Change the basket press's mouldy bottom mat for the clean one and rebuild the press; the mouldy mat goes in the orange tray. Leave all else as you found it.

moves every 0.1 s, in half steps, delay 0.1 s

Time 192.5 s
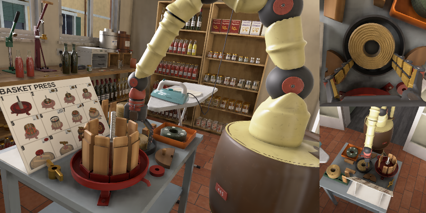C517 R480608455500600500600500490123e533450436

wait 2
R501486499
R501472499
R500450500
R504434499
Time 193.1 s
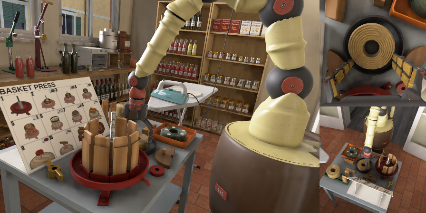C517 R479605455500600500600500490123e535447435

R503408497500504500500
R502388496500510500500
R499372490500524500500
R501372483500538500500
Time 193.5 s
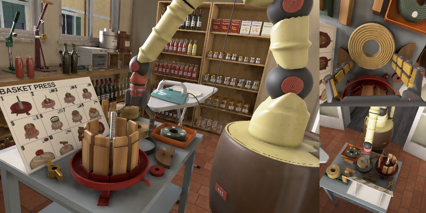C517 R480586455500600500599500485123e546435431

R497376476500556500500
R496386469499570499500
R494406464499578499500
R494424464499580499500
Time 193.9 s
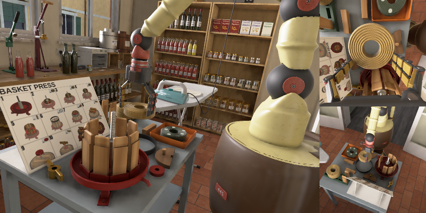C517 R479563450499600500584501446123e557425424

R496442466499582499500
R496450466499582499500
R496460466500582500500
R496464463500580500500
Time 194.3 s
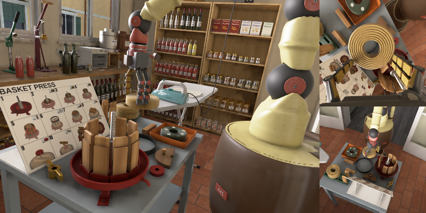C517 R477551442500600500534500406123e561422421

R496472463500580500500
R497476465500580500500
R496480466500580500500
R496482466499580501500
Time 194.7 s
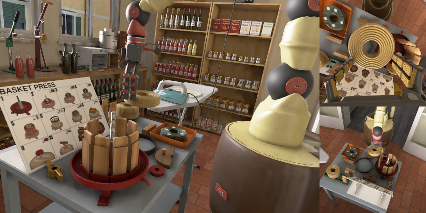C517 R476547436500600501485500401123e563421418

R496482466499582501500
R497484465497582500500
R497484465499580499500
R497484465500580500500
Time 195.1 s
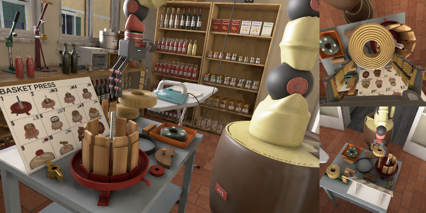C517 R475544429500600500433500426123e564420416

R494484464500580500500
R496484466499580501500
R496484466497580500500
R496484466497580500500
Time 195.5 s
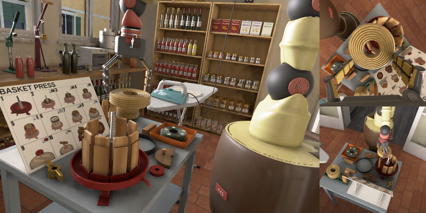C517 R473542422500600500403500474123e564420413

R496486466500580500500
R496494466500578500500
R497514467499572501500
R498538474499562501500
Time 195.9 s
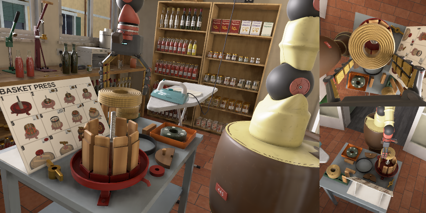C517 R472541415500600500404500530123e563420411

R501558486499538501500
R500566494
R501568499
R503566500
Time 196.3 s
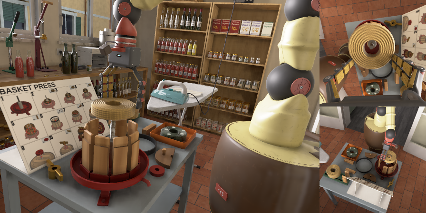C517 R471553412500600500414500550123e557424411

R504556499500500500500
R504546499
R503534500
R503526500
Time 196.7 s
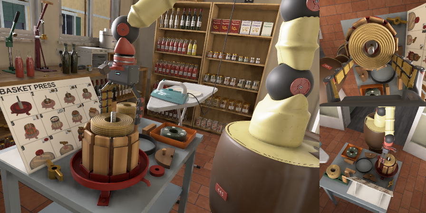C517 R472565412501600500414500550123e551428411

R501514501
R503504500
hold
hold
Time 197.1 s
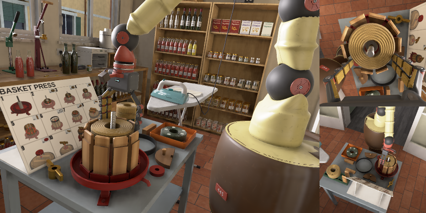C517 R472569412500600500414500550123e550429411

hold
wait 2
R503496497
R502498496499502501500
R502504496
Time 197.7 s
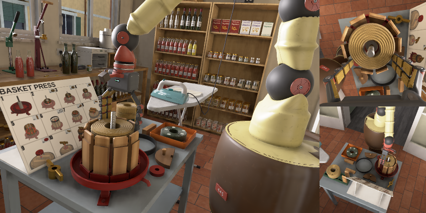C517 R472568412500600500414500550123e550429411

R503512497
R503516500
R503518500
R503528500
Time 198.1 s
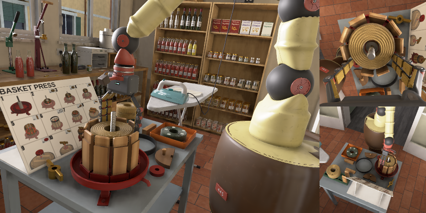C517 R472572412500600500414500551123e548430411

R503540500
R503548500
R500550500
R503552500
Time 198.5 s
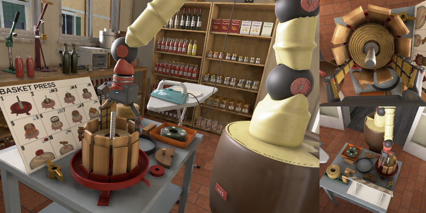C517 R471580412500600500414500551123e542435411

R503550500
R503544500
R501534499
R501518499
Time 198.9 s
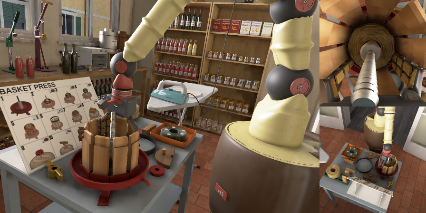C517 R472591412500600500414500551123e537440411

hold
R503496500
hold
hold
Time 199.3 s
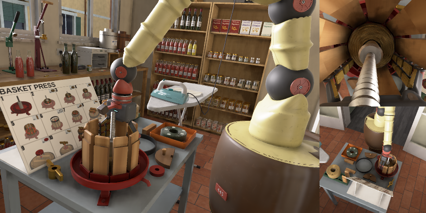C517 R472593412500600500414500551123e537441411

R501498499
R501502499
R503506500
R503508500
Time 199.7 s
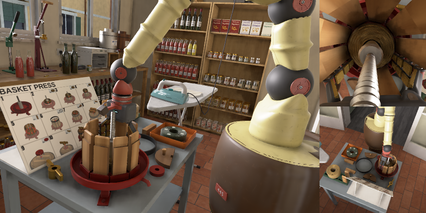C517 R472594412500600500414500551123e536441411

R503506500
R501506499
R503504500
R503504500
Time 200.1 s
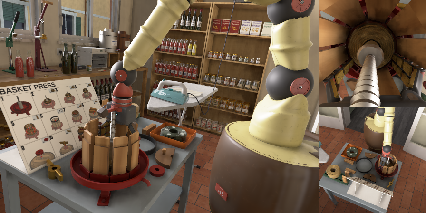C517 R471595412499600499414500551123e535442411

hold
R503496500
hold
hold
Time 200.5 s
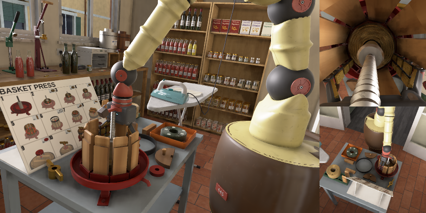C517 R471595412500600499414500551123e535442411

hold
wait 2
R503498500501500499515
hold
hold
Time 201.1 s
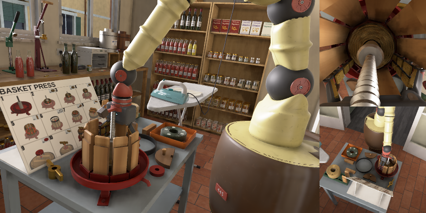C517 R472595412500600500414500551124e535442411

hold
hold
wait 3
R501494499
R501490499
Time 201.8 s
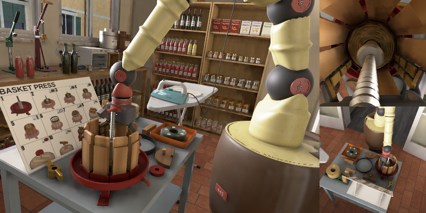C517 R472596412500600500414500551132e535442411

R503480500
R503464500
R503444500
R501426499
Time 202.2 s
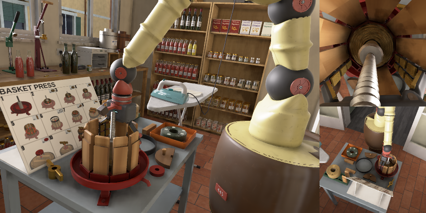C517 R472591412500600500414500551132e539438411

R503418500
R501414499
R501414499
R501414499
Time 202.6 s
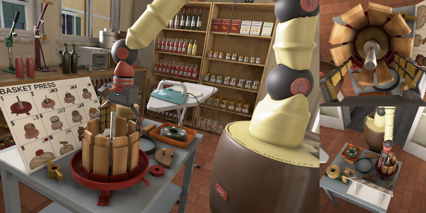C517 R472575412500600500414500551132e548430411

R501420516500494500500
R495432548499482499500
R490454583499472499500
R483480608500464497500
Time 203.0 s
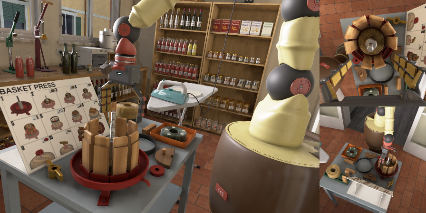C517 R471560417500600500410500544132e554426414

R481502618501460499500
R483512622501458499500
R483516625501456501500
R484516627501456501500
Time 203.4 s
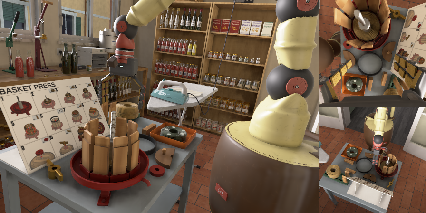C517 R466561441501600499401501517132e548429424

R484516627503456500500
R483516625503456500500
R480518625504456502500
R483518625503456503500
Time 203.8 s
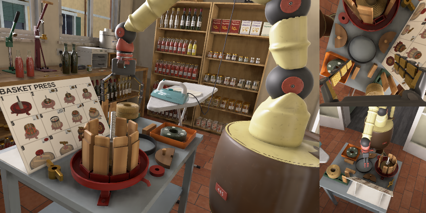C517 R462565467501600499401501486132e541436437

R483516625503456503500
R483516625501456501500
R483516625503456500500
R481516627503456500500
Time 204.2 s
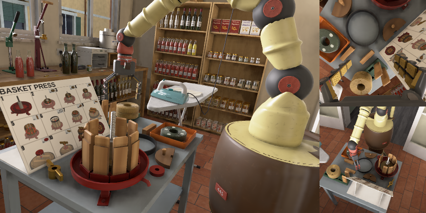C517 R458569493500600498410500455132e535446451

R483516625504456502500
R483516625503456503500
R483516622503456503500
R481518624501456501500
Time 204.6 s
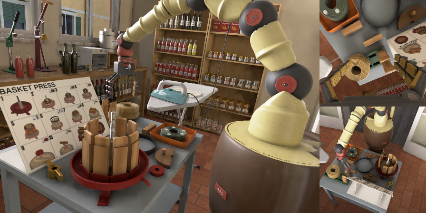C517 R454573519500600499429499430132e530459465

R483526617503458500500
R485536607503464500500
R490540580503472503500
R494536546503484503500
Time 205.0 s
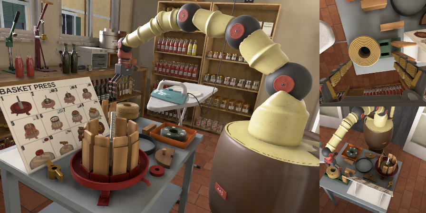C517 R450579542501600499451499413132e525478478

R498524518504492502500
R500510503
R501502499
hold
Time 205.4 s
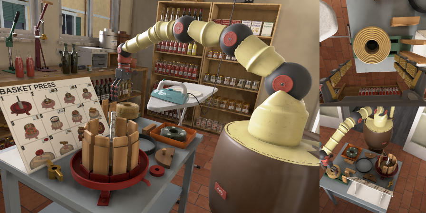C517 R449584546500600500457500410132e524482479

hold
hold
hold
hold
hold
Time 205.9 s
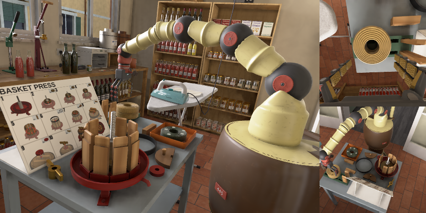C517 R449585546500600500456500410132e524482479

hold
R504494496
hold
hold
hold
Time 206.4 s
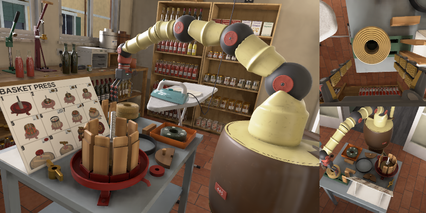C517 R449585546500600500456500410132e525481479

R503512497
R503528497
R503542497
R501540499
R503534497
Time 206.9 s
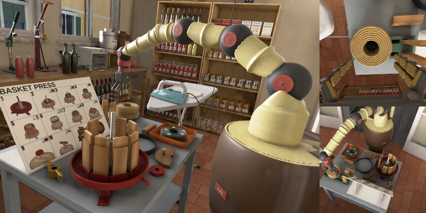C517 R449591546500600500456500410132e523486480

R504528496
R503514497
hold
hold
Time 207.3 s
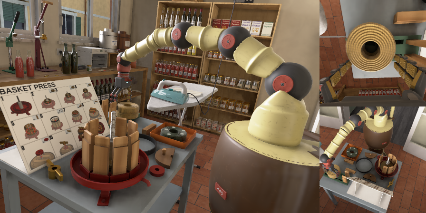C517 R449597546500600500456500410132e523488480

hold
hold
R504496499499500501460
R504496499499500501460
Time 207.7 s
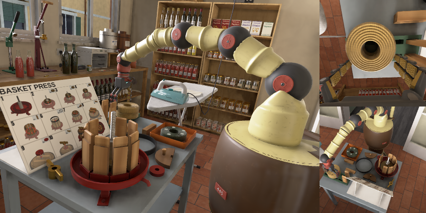C517 R449596546500600500456500410132e523488481

R504496499500500500460
hold
R503496497500500500460
R503496497500500500460
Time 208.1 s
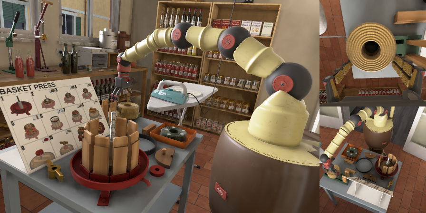C517 R449596546500600500456500410122e523488481

R503496497500500500490
R503498497500500500490
R503498497500500500490
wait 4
R503482497
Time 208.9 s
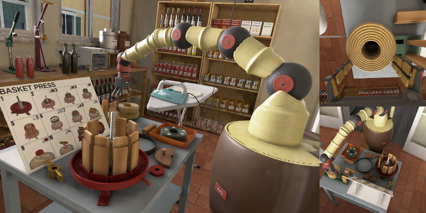C517 R449596546500600500456500410121e523488481

R503460494
R505426485501504501500
R508404468500512500500
R514400438500522500500
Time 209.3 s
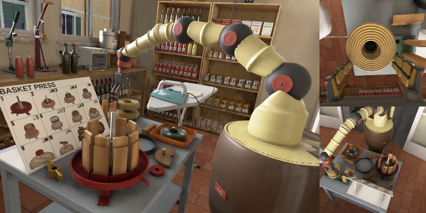C517 R449585543500600501453500412121e525478477

R516410411499530499500
R520426392499536499500
R520438383497540500500
R523452378497542500500
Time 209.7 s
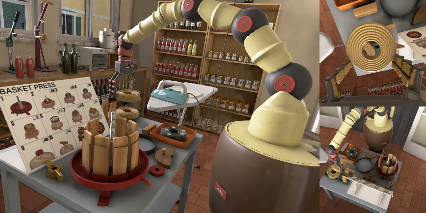C517 R453570523499600501433500426121e531457464

R522458376496542498500
R523464375497544497500
R522464373497544497500
R522466373499544499500
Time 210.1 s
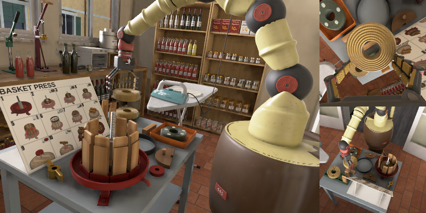C517 R457563498500600501414500449121e537443450

R522464373497544500500
R522464373497544500500
R525466374497544500500
R522466373497542500500
